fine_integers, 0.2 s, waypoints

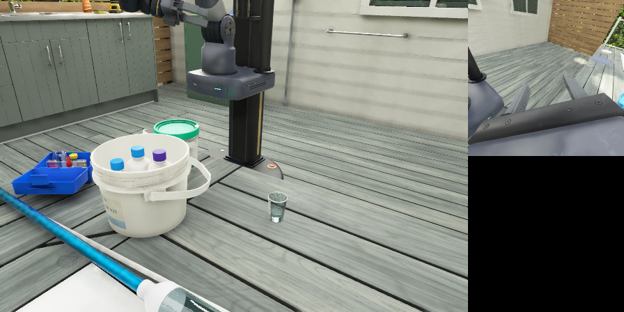R 364 183 482, -56 79 -25, 68 61 41, 69. Camera 1178 876 527, -74 -52 -43, -58 81 2
36435,18300,48215,-4984,-18733,-9659,6904

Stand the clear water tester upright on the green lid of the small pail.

42834,13073,41039,-723,-23948,-8113,4304
